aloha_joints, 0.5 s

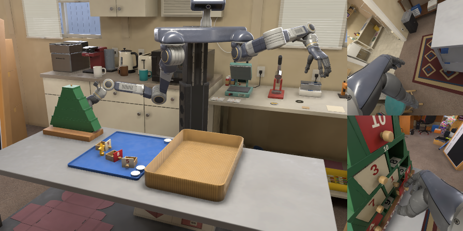R joints -17 -35 120 82 49 -53 26, -81 -696 76, 50 -30 -81, -51 -86 0, 36, tips 15 11 125, 15 82 125, 6 43 74, -10 41 66, -21 39 59. L joints 3 109 79 101 -75 -106 -100, 366 472 335, 0 0 -100, -100 0 0, 96, tips 15 12 123, 21 -106 124, 4 -106 125, -13 -107 122, -28 -104 102. Torso joints 617. Base. Camera 1631 -737 629, -90 31 -32, 32 95 0
[0.060, 1.908, 1.378, 1.760, -1.306, -1.844, -1.748, 1.00, 0.015, 0.012, 0.123, 0.021, -0.106, 0.124, 0.004, -0.106, 0.125, -0.013, -0.107, 0.122, -0.028, -0.104, 0.102, -0.300, -0.609, 2.098, 1.435, 0.847, -0.931, 0.453, 0.38, 0.015, 0.011, 0.125, 0.015, 0.082, 0.125, 0.006, 0.043, 0.074, -0.010, 0.041, 0.066, -0.021, 0.039, 0.059, 0.617, 0.000, 0.000, 0.000]

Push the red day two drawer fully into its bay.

[0.060, 1.909, 1.378, 1.760, -1.306, -1.844, -1.748, 1.00, 0.015, 0.012, 0.123, 0.021, -0.106, 0.124, 0.004, -0.106, 0.125, -0.013, -0.107, 0.122, -0.028, -0.104, 0.102, -0.345, -0.617, 2.094, 1.426, 0.815, -0.914, 0.507, 0.38, 0.015, 0.012, 0.125, 0.015, 0.082, 0.125, 0.006, 0.043, 0.074, -0.010, 0.041, 0.066, -0.021, 0.039, 0.059, 0.617, 0.000, 0.000, 0.000]
